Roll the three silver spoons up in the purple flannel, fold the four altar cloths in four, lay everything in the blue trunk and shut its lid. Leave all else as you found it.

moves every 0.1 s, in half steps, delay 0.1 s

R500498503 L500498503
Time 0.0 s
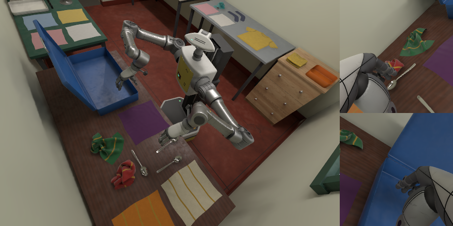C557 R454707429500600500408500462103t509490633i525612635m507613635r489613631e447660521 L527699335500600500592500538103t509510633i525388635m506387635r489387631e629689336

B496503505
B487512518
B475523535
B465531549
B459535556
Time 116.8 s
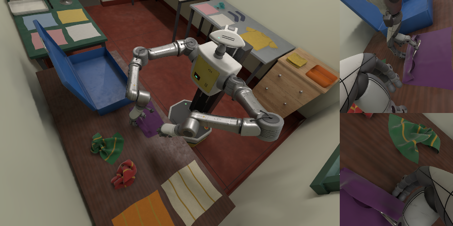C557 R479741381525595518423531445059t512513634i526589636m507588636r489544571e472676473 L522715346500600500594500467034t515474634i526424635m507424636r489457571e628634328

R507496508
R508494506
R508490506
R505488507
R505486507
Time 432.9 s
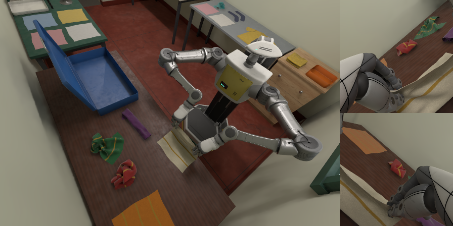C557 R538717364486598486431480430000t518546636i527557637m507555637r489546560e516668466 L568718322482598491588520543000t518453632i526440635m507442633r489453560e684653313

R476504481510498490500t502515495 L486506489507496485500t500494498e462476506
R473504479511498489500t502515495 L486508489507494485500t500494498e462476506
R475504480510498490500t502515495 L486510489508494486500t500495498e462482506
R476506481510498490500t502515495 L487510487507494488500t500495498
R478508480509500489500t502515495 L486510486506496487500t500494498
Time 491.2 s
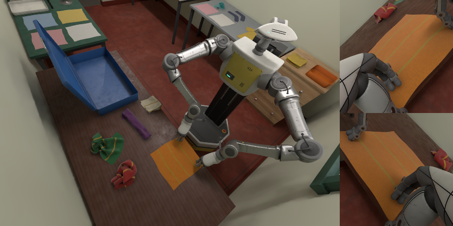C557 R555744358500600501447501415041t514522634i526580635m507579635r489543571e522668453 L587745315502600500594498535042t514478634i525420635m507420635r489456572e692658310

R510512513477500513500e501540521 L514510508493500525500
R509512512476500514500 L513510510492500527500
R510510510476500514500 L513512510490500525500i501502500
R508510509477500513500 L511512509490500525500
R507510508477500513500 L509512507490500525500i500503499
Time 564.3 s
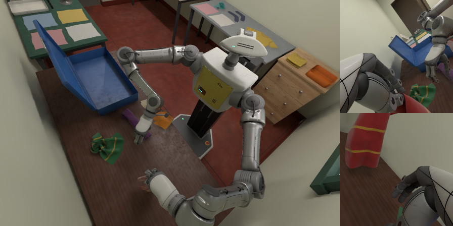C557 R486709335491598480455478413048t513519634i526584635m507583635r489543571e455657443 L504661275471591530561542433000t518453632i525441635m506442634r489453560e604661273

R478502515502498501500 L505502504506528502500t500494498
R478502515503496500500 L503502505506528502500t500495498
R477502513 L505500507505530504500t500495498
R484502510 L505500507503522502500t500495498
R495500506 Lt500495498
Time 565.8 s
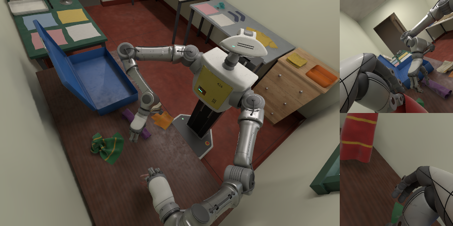C557 R480710338491598481457479412048t513519634i526584635m507583635r489543571e455656449 L506662276477588541542547422000t518453632i525441635m506442634r489453560e594658276

Lt500495498
Lt500495498
Lt500495498
Lt500494498
Lt500494498
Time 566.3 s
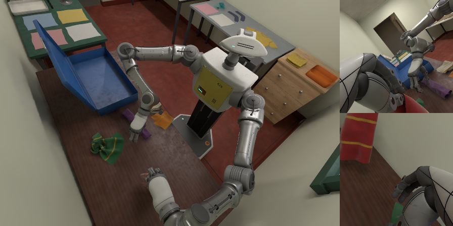C557 R480710338491598481457479412048t513519634i526584635m507583635r489543571e455656449 L506662276477588541542547422000t518453632i525441635m506442634r489453560e594658276

Lt500495498
Lt500495498
L503502502t500495498
L508520506t500494498e504508498
L513540510t500494498e515524497
L517548511t500495498
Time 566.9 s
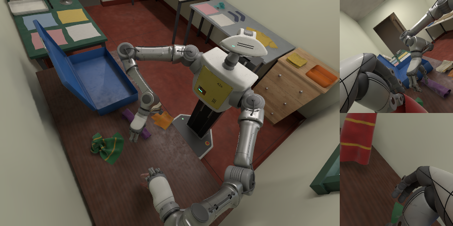C557 R480710339491598481457479412048t513519634i526584635m507583635r489543571e455655449 L507666277477589541542546422000t518453632i525441635m506442634r489453560e597661275

L520546513t500495498
L522544515t500495498
R500498503 L522542517t500494498
L524540519t500494498
L527538521t500495498
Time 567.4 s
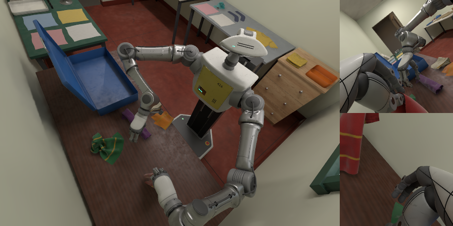C557 R480710339491598481457479412048t513519634i526584635m507583635r489543571e455655449 L512678280477589541542546422000t518453632i525441635m506442634r489453560e605671275

L530536521t500495498
L531536522t500495498
L531536525t500494498
L531536525t500494498e534526502
L530536524t500495498e534522502
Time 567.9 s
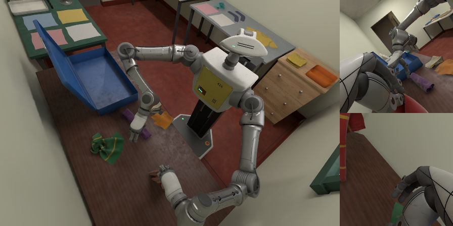C557 R480710339491598481457479412048t513519634i526584635m507583635r489543571e455655449 L519688286477589541542547422000t518453632i525441635m506442634r489453560e615680275

L531538522t500495498
L531538522t500495498
L528536522t500494498
L528536522t500494498
L528538522t500495498
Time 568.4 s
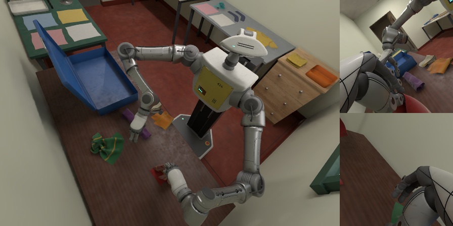C557 R480710339491598481457479412048t513519634i526584635m507583635r489543571e455655449 L527698291477588541542547422000t518453632i525441635m506442634r489453560e625687277

L531538522t500495498
L531536522t500495498
L528536522t500494498
L528536522t500494498
L528536522t500495498
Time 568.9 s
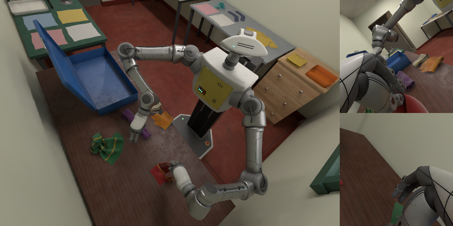C557 R480710339491598481457479412048t513519634i526584635m507583635r489543571e455655449 L534709297477588541542547422000t518453632i525441635m506442634r489453560e634693279

L528538522t500495498
L530538524t500495498
L531536522t500494498
L530536521t500494498
L528536522t500495498
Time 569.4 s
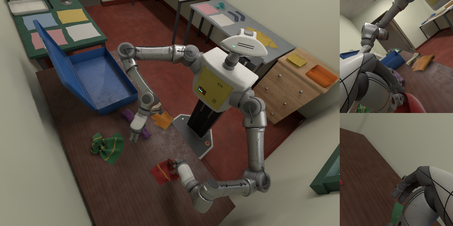C557 R480710339491598481457479412048t513519634i526584635m507583635r489543571e455655449 L542719302477588541542547422000t518453632i525441635m506442634r489453560e643699283

L528536522t500495498e527512511
L528536522t500495498
L531536522t500494498
L530536524t500494498
L530536524t500495498
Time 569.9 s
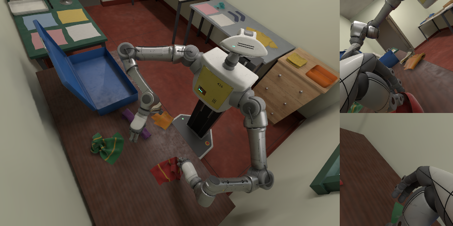C557 R480710339491598481457479412048t513519634i526584635m507583635r489543571e455656449 L549729307477588541542547422000t518453632i525441635m506442634r489453560e652702287

L531536525t500495498
L533534523t500495498
L533534523t500494498
L531534525t500494498
L528530522t500495498
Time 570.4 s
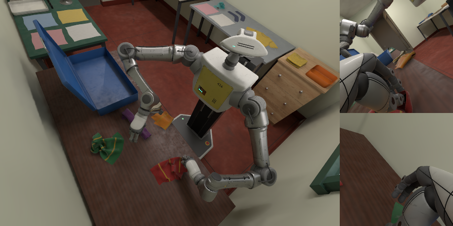C557 R480710339491598481457479412048t513519634i526584635m507583635r489543571e455656449 L557738313477588541542547422000t518453632i525441635m506442634r489453560e660706292

L519516515t500495498
Lt500495498
Lt500494498
Lt500494498
Lt500495498
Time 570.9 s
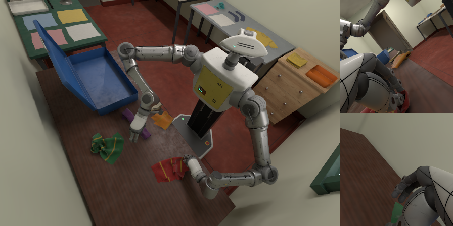C557 R480710339491598481457479412048t513519634i526584635m507583635r489543571e455656449 L560741315477588541542547422000t518453632i525441635m506442634r489453560e663706294

Lt500495498
Lt500495498
R504498501500498500500 Lt499499500i500501500m501500500r500502503
R507500501 Lt499505501i500498500m501497501r500503507
R510500500500498500500 L500498500t498512502i500493501m500491502r500503510
R512498501500496500500 L501496498t499508502i500497501m500495502r500502507
R517498501499494502500 L503494500t499507501i500496501m500495501r500500505
R520498500500494500500e499496494 L504492501t500502500i500499500m500499500r500500502
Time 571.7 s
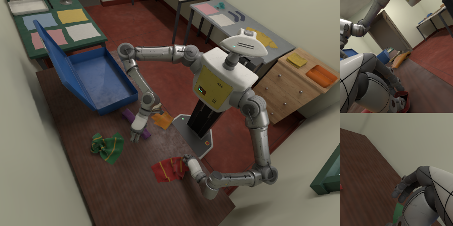C557 R482710338491598481459479411048t513519634i526584635m507583635r489543571e455656449 L560740314477588541542547422011t516463634i525436636m507436636r489457570e663706293

R524498501501492498500e500492490 L504486501t499505500i500495500m500496500
R530498501501488498500 L506478499t500501500i500499500m500500499
R540498501501484498500 L507468498t500503500i500497500m500497500
R544498502503482500500 L508464496t500501500i500499500m500499500
R547498502503482500500 L508464493t499504500i500496500m500495500
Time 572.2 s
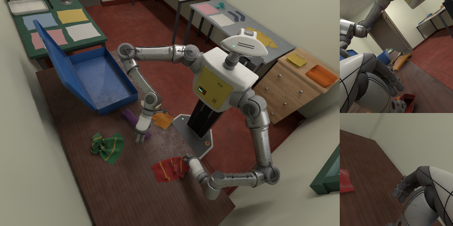C557 R491710338494598482469481407048t513519634i526584635m507583635r489543571e455655446 L561735314477588541542547422018t516467634i525432636m507432635r489457572e664703292

R548498500504480498500 L509464492t500501500i500499500m500499500
R552498498504478498500 L511464483497492498500t499504500i500496500m500496500
R558498495503476500500 L513466474497482495500t500501500i500499500m500499500
R562498493503474500500e503492467 L514466466495474493500t499504500i500496500m500496500
R562498493503472500500e503484467 L515466461492470494500t500501500i500499500m500499500
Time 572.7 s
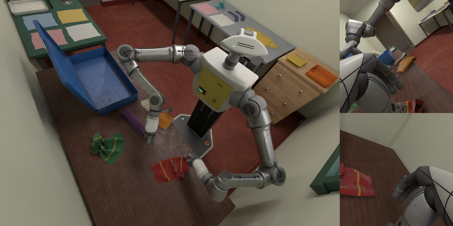C557 R504710337497599484488484402048t513519634i526584635m507583635r489543571e455654440 L564726309476590537549544425025t515470634i525428636m507428635r489457572e670696290

R560498491503472500500 L514470460492466494500t499504500i500496500m500496500
R556498491501474498500 L511472460492466494500t500501500i500499500m500499500e541456499
R552498492501478498500 L511478463494468495500t499504500i500496500m500496500
R546500493503480500500 L509482466494472495500t500501500i500499500m500499500
R543500493503480500500 L506484469494472495500t499504500i500496500m500496500
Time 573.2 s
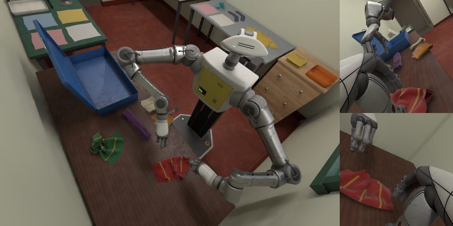C557 R519710334501599486510486402048t513519634i526584635m507583635r489543571e457651430 L567720297473593524571536440034t514474634i525424636m507424635r489457572e681685291

R542500492503482500500 L506484469495472493500t500501500i500500499m500499500
R541502494503482500500 L505484471497472495500t499504500i500497500m500497500
R539504493503482500500 L504486470497472495500t500501500i500499500m500499500
R536504493503484500500 L502488471497472495500t500503500i500497500m500497500
R533504493502484501500 L501490473497472495500t500501500i500499500m500499500
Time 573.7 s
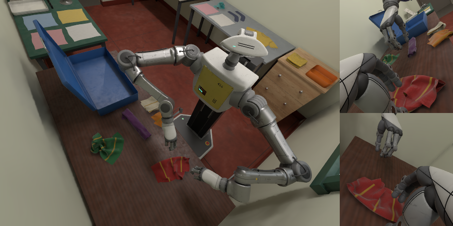C557 R530712331503599489526489404048t513519634i526584635m507583635r489543571e459649422 L568716288473595514586530459040t514477634i526421636m507421636r489457572e686677291

R531506494502486501500 L501492473497472495500t500502500i500498500m500498500
R528504494502488501500 L501492473495476493500
R491496508498504499500 L500498503500500500500
hold
hold
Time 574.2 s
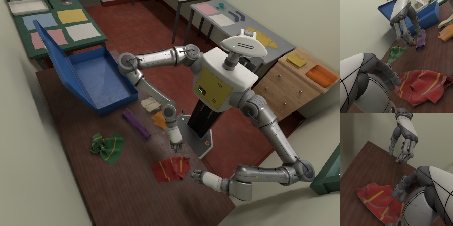C557 R533712331503599490532490406048t513519634i526584635m507583635r489543571e460649421 L567716286473596512590529466044t514479634i526419636m507419636r489457572e687677292

hold
hold
L500498503e494512501
Le490524503
Le493530505
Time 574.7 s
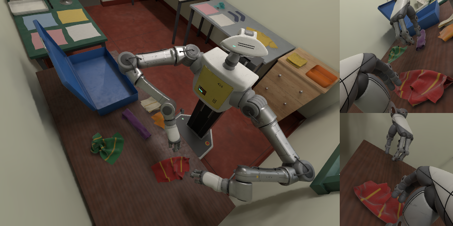C557 R533712331503599490531490406048t513519634i526584635m507583635r489543571e460649420 L568716286474596512590529466044t514479634i526419636m507419636r489457572e687679292

L500498503e493528505
Le496514502
hold
hold
hold
R502498501 L502498501
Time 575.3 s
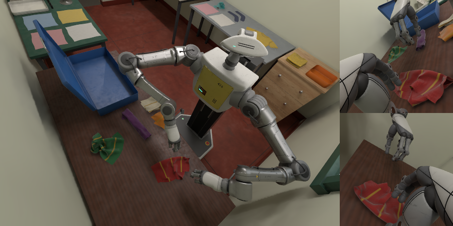C557 R533712331503599490531490406048t513519634i526584635m507583635r489543571e460649420 L567716286474596512590529466044t514479634i526419636m507419636r489457572e686682293

R504498498 L503498500 B500498500
R505498494 L504498495 B499496500
R506498492 L506498492 B499494500
R507496491 L509496489 B499492500
R510496487 L511496486 B498489500
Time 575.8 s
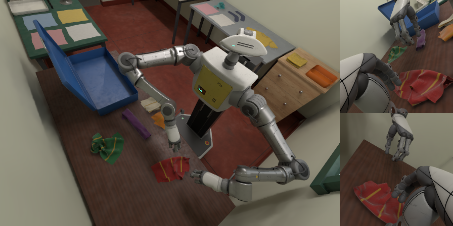C557 R533712330503599490531490406048t513519634i526584635m507583635r489543571e459650420 L568716285474596512590529466044t514479634i526419636m507419636r489457572e685681295

R514498483 L514498483 B498488500
R515498481 L515498481 B498487501
R516498480 L515498478 B498486501
R519498476 L516498477 B497484500
R516498477 L517496478 B497484500
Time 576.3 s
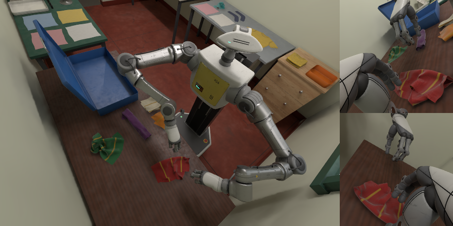C557 R533712330503599490531490406048t513519634i526584635m507583635r489543571e458650419 L568716285473596512590529466044t514479634i526419636m507419636r489457572e683681302

R517498478 L517496478 B498484500
R516498477 L517498475 B498484500
R517498475 L515500474 B498484500
R515498478 L515498478 B497485501
R516496482 L515496481 B498486501
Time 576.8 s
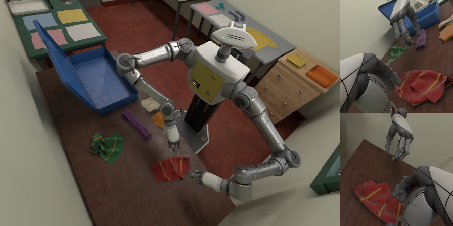C557 R533712331503599490532490406048t513519634i526584635m507583635r489543571e457651419 L567716285473596512590529467044t514479634i526419636m507419636r489457572e679680309

R515498484e515496474 L515496484 B498488500
R511498486 L511498486 B498490500
R507498488 L507498488 B498492500
R506498492 L506498492 B499493500
R505498497 L505498497 B500495500
